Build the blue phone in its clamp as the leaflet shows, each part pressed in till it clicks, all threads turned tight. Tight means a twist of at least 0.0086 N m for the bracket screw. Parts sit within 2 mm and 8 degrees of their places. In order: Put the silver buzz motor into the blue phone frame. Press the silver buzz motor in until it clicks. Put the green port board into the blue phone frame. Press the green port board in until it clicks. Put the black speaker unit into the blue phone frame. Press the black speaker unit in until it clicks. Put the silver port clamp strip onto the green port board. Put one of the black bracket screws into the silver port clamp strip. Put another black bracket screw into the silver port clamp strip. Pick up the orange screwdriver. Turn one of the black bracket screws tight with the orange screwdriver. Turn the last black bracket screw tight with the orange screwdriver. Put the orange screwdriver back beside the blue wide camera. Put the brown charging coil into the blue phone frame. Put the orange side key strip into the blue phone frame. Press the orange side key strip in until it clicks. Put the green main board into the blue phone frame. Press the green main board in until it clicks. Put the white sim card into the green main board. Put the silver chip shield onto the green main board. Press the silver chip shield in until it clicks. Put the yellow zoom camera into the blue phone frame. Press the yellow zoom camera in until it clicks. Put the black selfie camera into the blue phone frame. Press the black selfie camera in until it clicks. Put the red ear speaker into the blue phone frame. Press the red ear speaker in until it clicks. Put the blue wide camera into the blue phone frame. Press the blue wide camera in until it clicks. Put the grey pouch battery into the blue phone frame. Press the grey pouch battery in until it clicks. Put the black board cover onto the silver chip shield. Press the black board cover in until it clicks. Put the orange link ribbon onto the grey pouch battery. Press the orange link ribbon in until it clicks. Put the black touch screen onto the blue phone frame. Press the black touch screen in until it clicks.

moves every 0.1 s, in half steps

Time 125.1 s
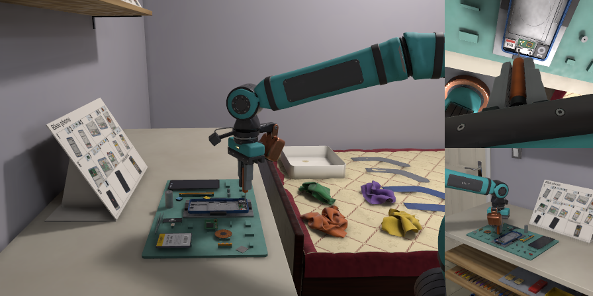C517 R515599490500600500453500588015

R503502499500620500500
R502502500498580500500
R502502500498538500500
hold
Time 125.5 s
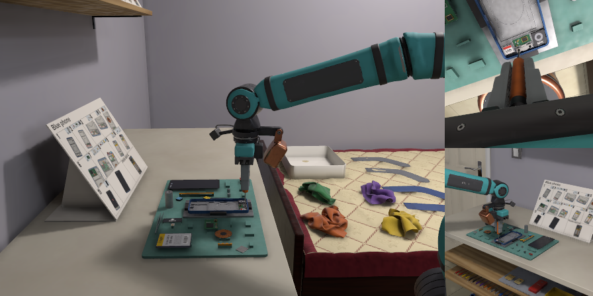C517 R515599490500600500513500599015

R502502500500504500500
hold
hold
R502496500
R502490500500494500500
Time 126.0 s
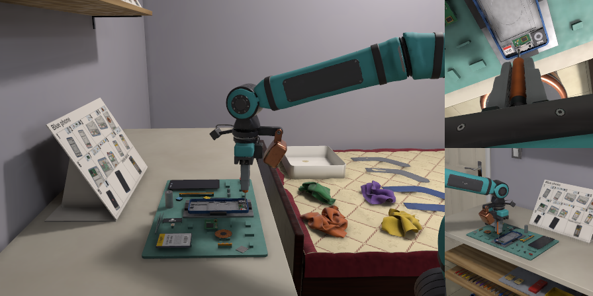C517 R515599490500600500516500599015

R502490498500454500500
R502492498500408500500
R502496498500376502500
R502498500500366502500
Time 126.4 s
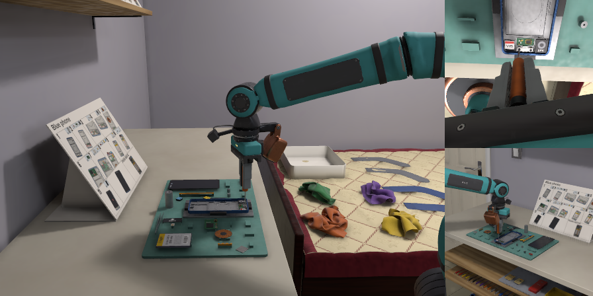C517 R515598490500600500463500593015

R502498499502364501500
R503498499502364501500
R501498498502364501500
R502496499500366500500
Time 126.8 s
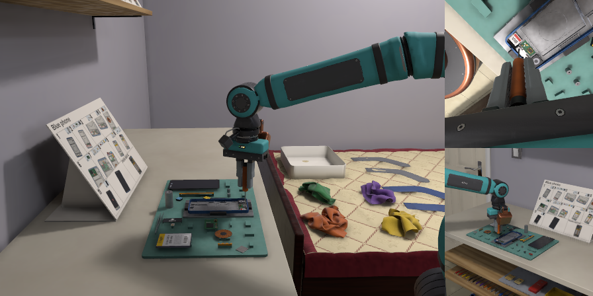C517 R515598490500600500406500535015

R502496499500368500500
R502496499500370500500
R502498500500370502500
R502498498502368502500
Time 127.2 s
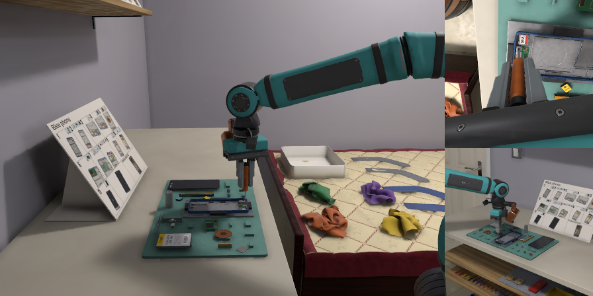C517 R515598490500600500409500458015

R503498499501368503500
R503498499502368501500
R503498500500370500500
R503498500500370500500
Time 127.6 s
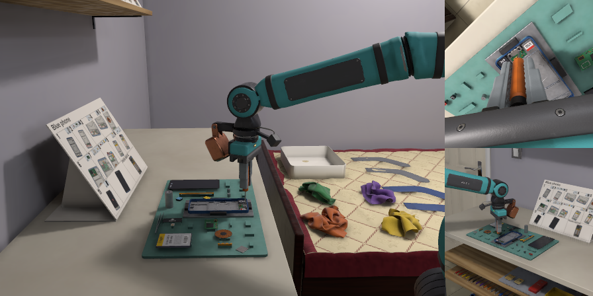C517 R515598490500600500458500409015

R502498499500370500500
R502496500500368500500
R502496500500368500500
R502498500500368500500
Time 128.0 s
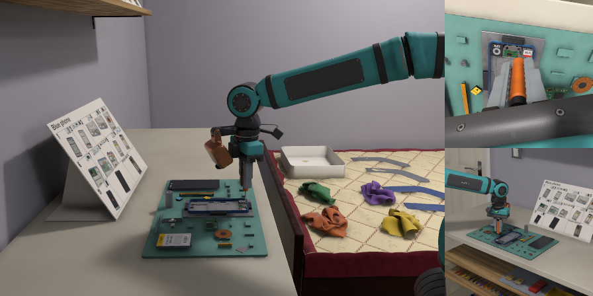C517 R515598490500600500545500411015

R502498501500370500500
R501498498500370500500
R501498499500368500500
R502498499500368500500
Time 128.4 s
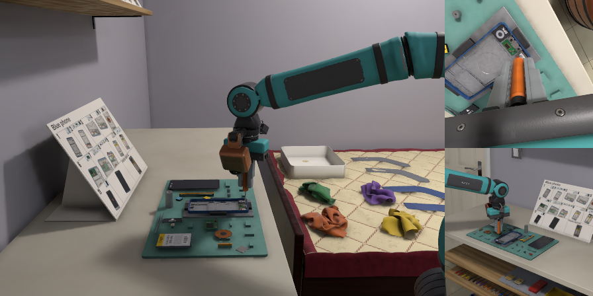C517 R515598490500600500596500470015

R502498499502368499500
R502498500502366500500
R500498498502364500500
R500498500500364500500
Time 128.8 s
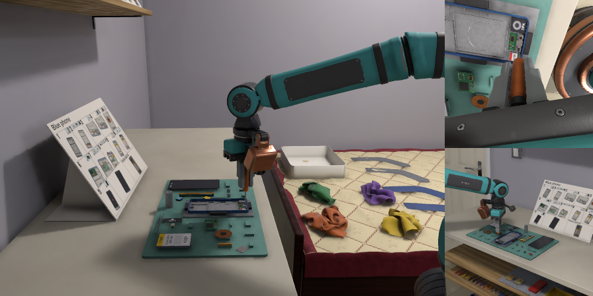C517 R515598490500600500592500540015

R500498500500374500500
R503502500500414500500
R501508499501466499500
R502506499502536499500
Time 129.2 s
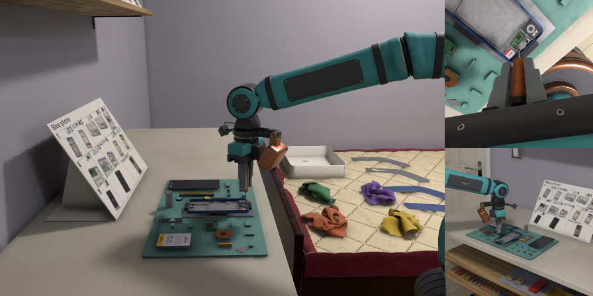C517 R515599490500600500557500582015

R502502499500588500500
R502500499500620500500
R503500500499630501500
R503500499500632500500
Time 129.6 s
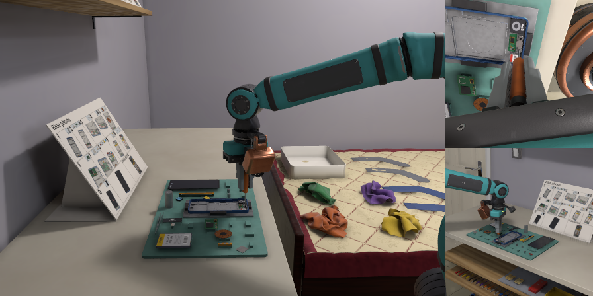C517 R515599490500600500596500527015

R503500499499632502500
R502500498500630500500
R502498500500630500500
R502498500500630500500
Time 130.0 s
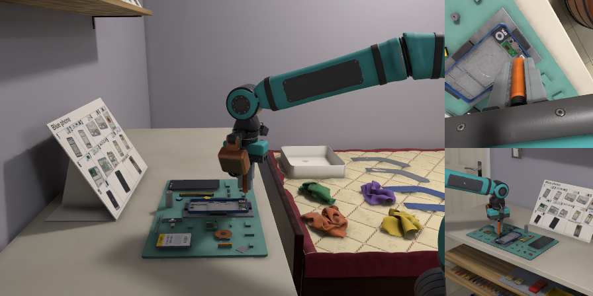C517 R515599490500600500591500459015

R502498499500632500500
R502498499501632502500
R503498500501632501500
R503498499501632503500
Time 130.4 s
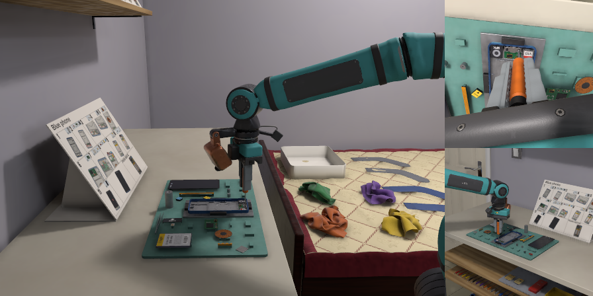C517 R515599490500600500524500403015

R503498499499632502500
R502498498500630500500
R502498498500630500500
R501498498500630500500
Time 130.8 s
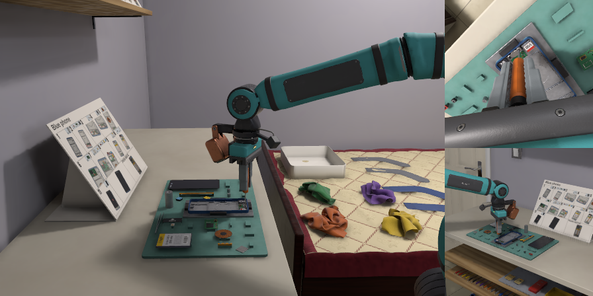C517 R515599490500600500456500410015

R502498499500630500500
R502498499500630500500
R501498498500632500500
R501498498500632500500
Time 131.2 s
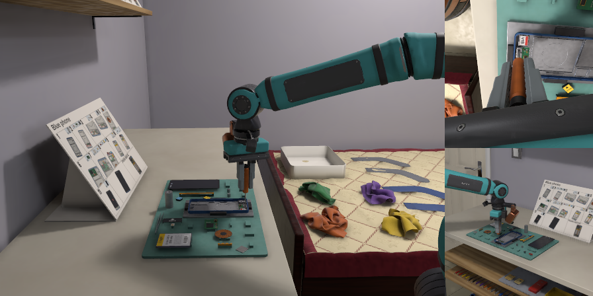C517 R515599490500600500405500469015

R503498499500632500500
R502498500498630500500
R502498500498630500500
R502498499499630498500
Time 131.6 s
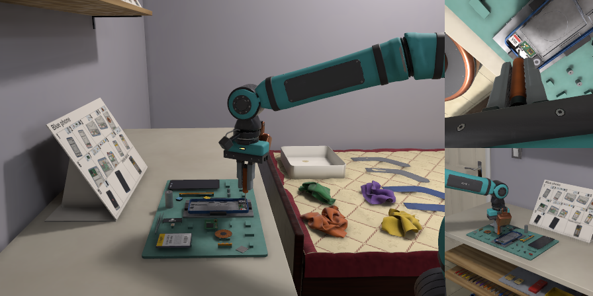C517 R515599490499600500416499555015

R502498499499630498500
R502498499499630498500
R501498498498632499500
R503498499498630499500
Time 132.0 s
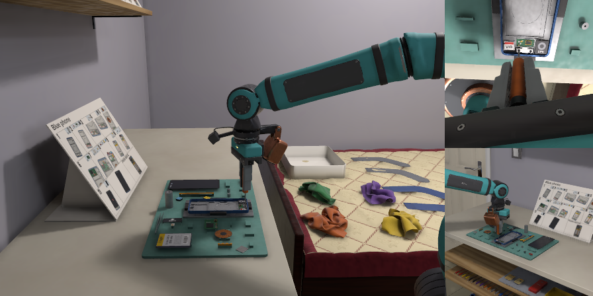C517 R515599490500600500481500598015

R502498499498600499500
R502498500498556500500
hold
hold
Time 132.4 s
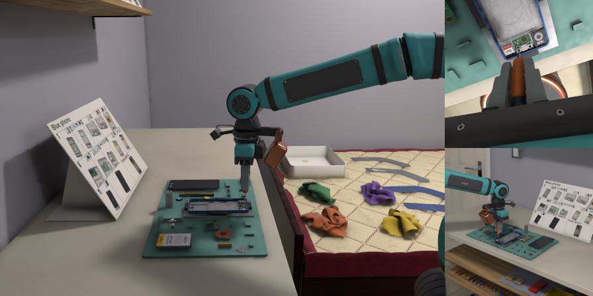C517 R515599490500600499515501599015

hold
R502494498502500500500
R502492498502492500500
R502492498502454500500
R502494500500410500500
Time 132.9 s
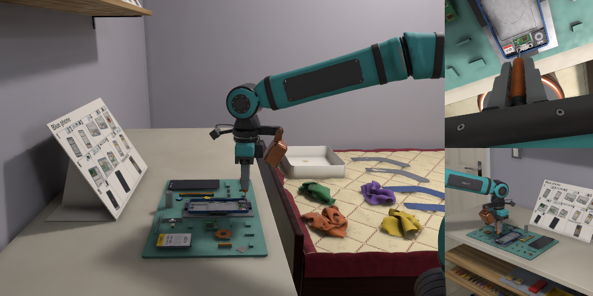C517 R515598490500600500508500600015

R502496500500378500500
R502498500500366500500
R502498499502364501500
R501498498502362501500
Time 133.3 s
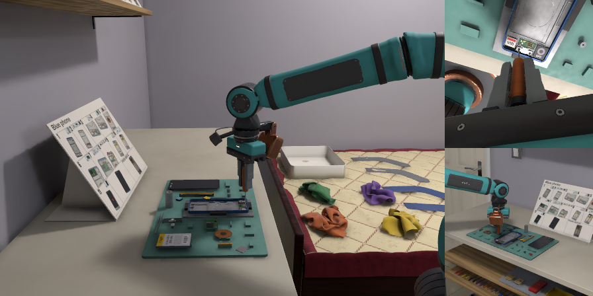C517 R515598490500600500445500583015

R501496498502362501500
R502498499500362500500
R502498499500362500500
R502498500500362500500
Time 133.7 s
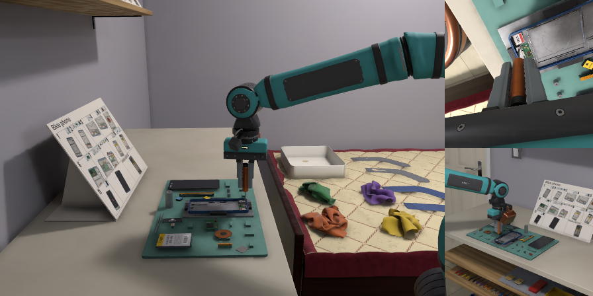C517 R515598490500600500400500504015

R502498498500364500500
R502498498500368500500
R503498499500370500500
R503496499500370500500
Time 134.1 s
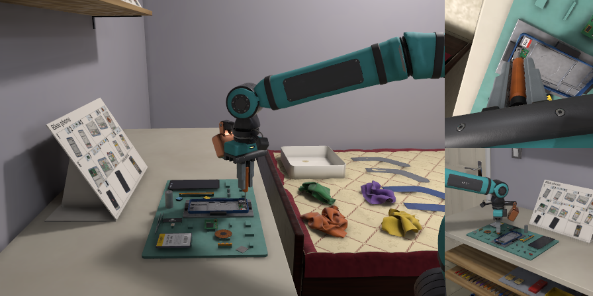C517 R515598490500600500429501430015

R503496500500368500500
R503496501500368500500
R502498499500370500500
R502498500500370500500
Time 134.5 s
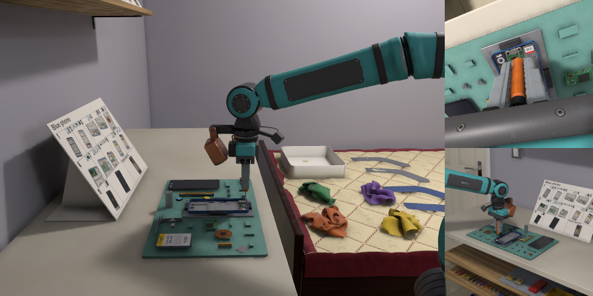C517 R515598490500600501491501400015

R502498500500370500500
R502498500500368500500
R503498499500368500500
R501498498500366500500
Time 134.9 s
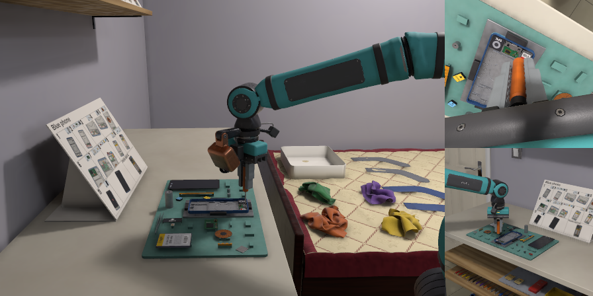C517 R515598490500600501572501431015

R501498499499364499500
R500498500499362498500
R500498500499362498500
R502498500500362500500
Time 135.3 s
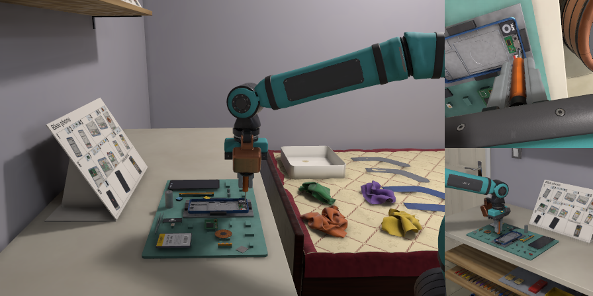C517 R515598490500600500600500507015

R502496498502362500500
R502496499502362501500
R501500498502388501500
R501506498500432500500
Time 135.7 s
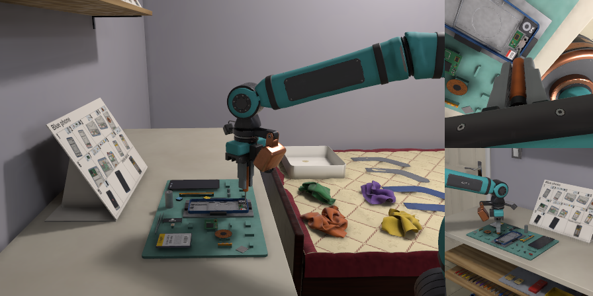C517 R515598490500600500564500577015

R502508499500498500500
R502506499500560500500
R502504499500606500500
R502504499500628500500
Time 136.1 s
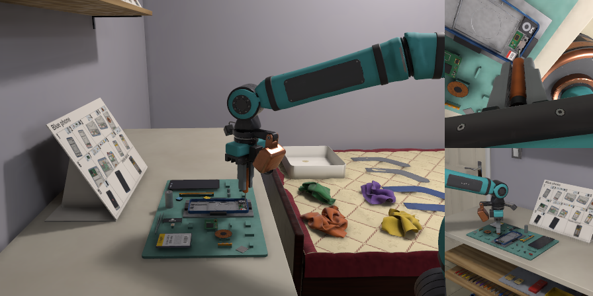C517 R515599490500600500577500563015

R503504500500634500500
R503504499500636500500
R502504501498636501500
R502504500498636500500
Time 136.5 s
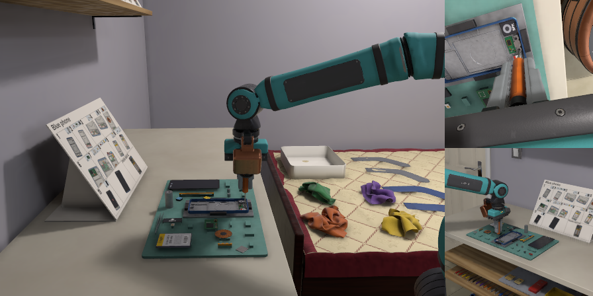C517 R515599490500600501600500498015

R504504500498636500500
R504504499500636500500
R503504498500636500500
R503504497500636500500
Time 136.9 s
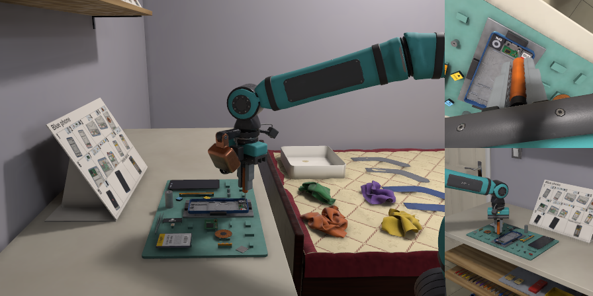C517 R515599490500600500567500426015

R504504498500636500500
R503504499500636500500
R502504499498636500500
R502504498498636500500
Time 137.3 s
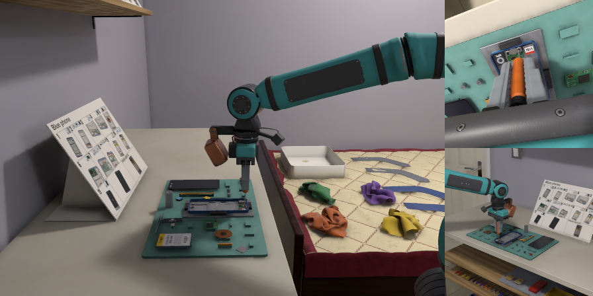C517 R515599490500600500482500402015

R502504498500636500500
R503504497500636500500
R502504499500636500500
R501502499499636501500
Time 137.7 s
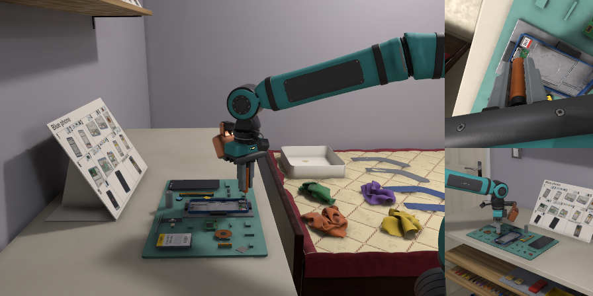C517 R515599490500600501422500437015

R501502498500636500500
R503504499500636500500
R502502498500636500500
R502502498498636500500
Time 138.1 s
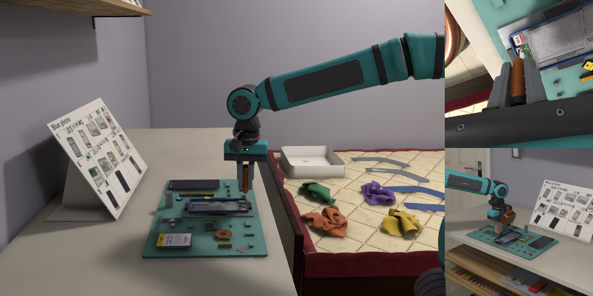C517 R515599490500600501403500524015

R502502500498618500500
R502502499498576501500
hold
R501502499500510500500
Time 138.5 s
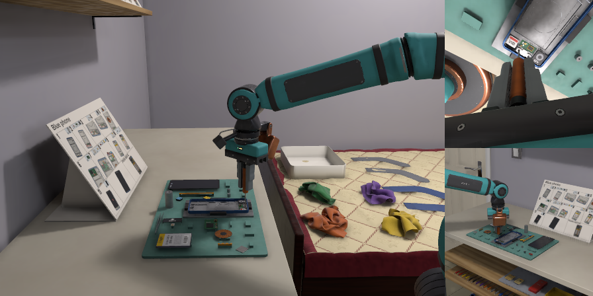C517 R515599490499600500428499570015

hold
hold
R501500499499486499500
R501500499499474499500
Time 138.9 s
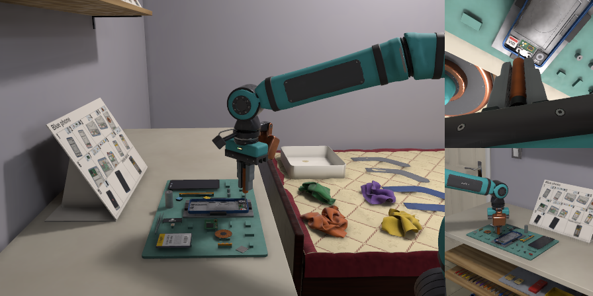C517 R515599490500600501429499570015

R501500499499474499500
hold
R502498499
R502494499
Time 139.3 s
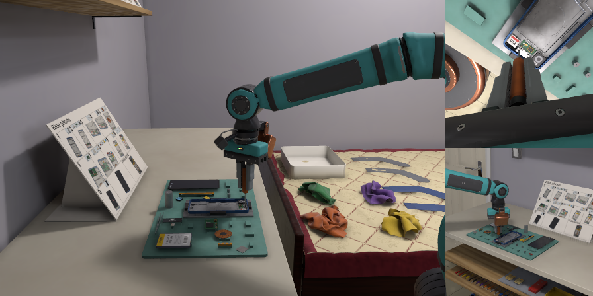C517 R515599490500600500420500561015

R502492499
R502488499
hold
hold
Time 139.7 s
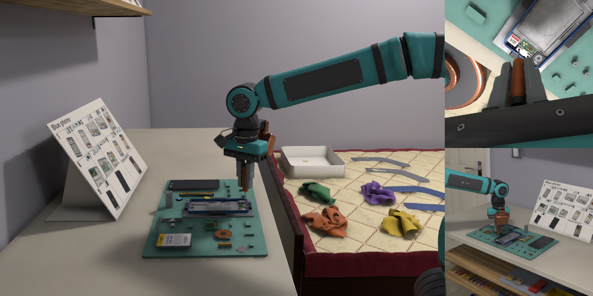C517 R515598490500600500420500560015

hold
hold
R503498500501454502500
R504498502501408502500
R502498503501372502500
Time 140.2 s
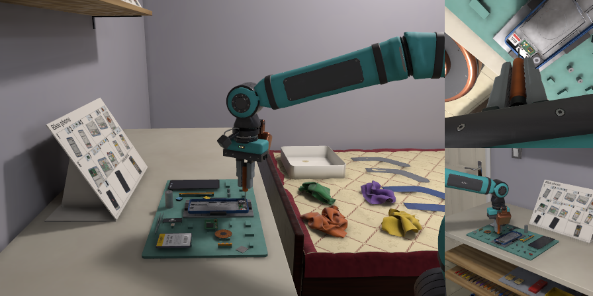C517 R515598490500600500409500541015

R502498504500366500500
R501496504500366500500
R502496504500366500500
R503496505502366500500
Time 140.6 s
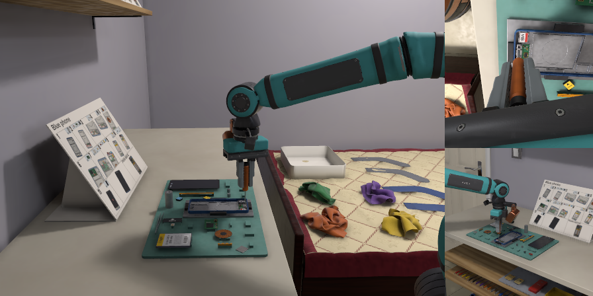C517 R515598491500600500408500461015

R503498503502364501500
R502498504500364500500
R501498504500364500500
R500498504500366500500
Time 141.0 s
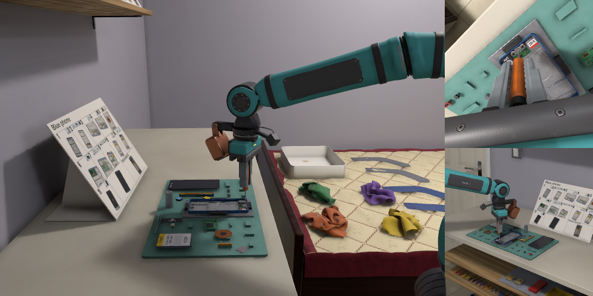C517 R515598492500600500466500406015

R501498504500366500500
R503496504500364500500
R502496504500364500500
R503496505500364500500
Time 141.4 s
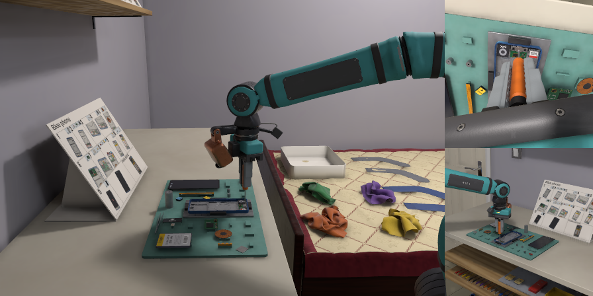C517 R515598493500600500546500411015

R502498505500364500500
R502498504500364500500
R501498504500364500500
R502498504502366499500
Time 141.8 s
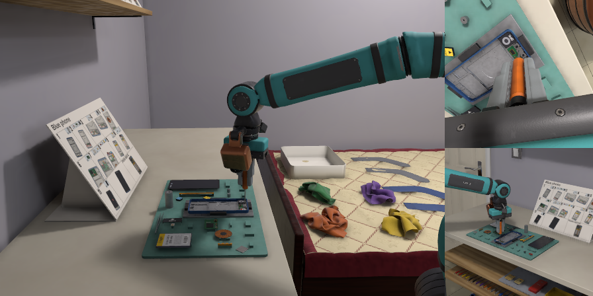C517 R515598493499600500597501474015

R501498504502366499500
R500498504502364498500
R501496504500364498500
R501496504501370498500
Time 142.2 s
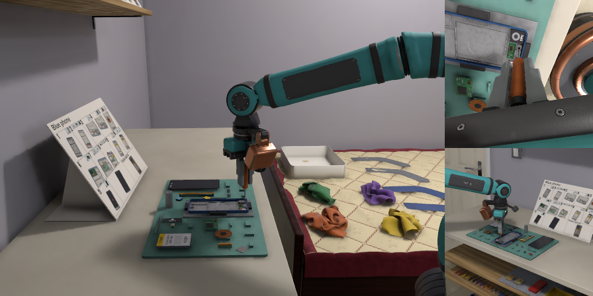C517 R515598494500600500585500553015

R501496503500406500500
R501498501500450500500
R502498499
hold
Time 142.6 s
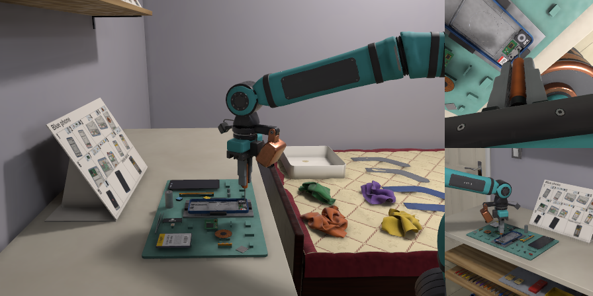C517 R515598495500600500556500583015

hold
R502502499501500502500
R502508499501506502500
R502508499501544502500
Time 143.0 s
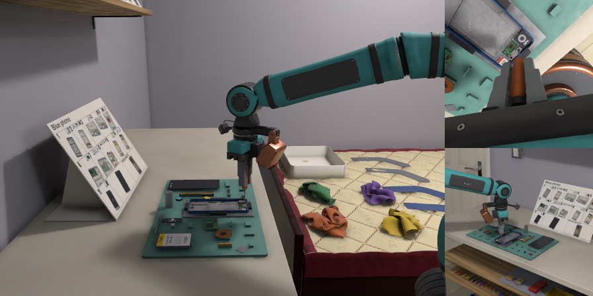C517 R515598495500600500558500582015

R502504499500586500500
R502502499498618501500
R503502500499628501500
R503502499499632502500
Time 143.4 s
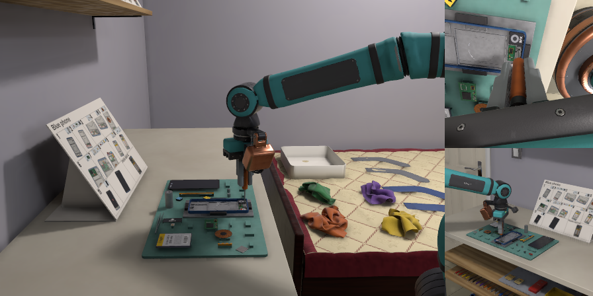C517 R515598495500600500596500527015

R503502499499632502500
R502502498500634500500
R502502500500632500500
R502502500498632500500
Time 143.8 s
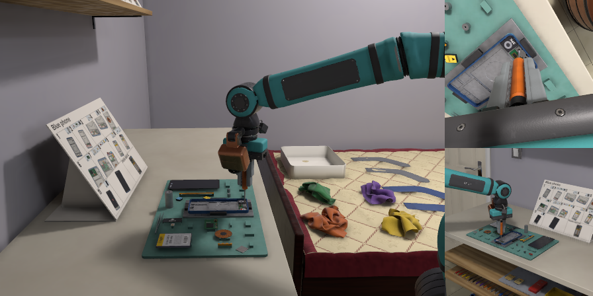C517 R515598495500600501591500459015

R504502498499632503500
R503502498500634503500
R503502500501634501500
R503502499500632500500
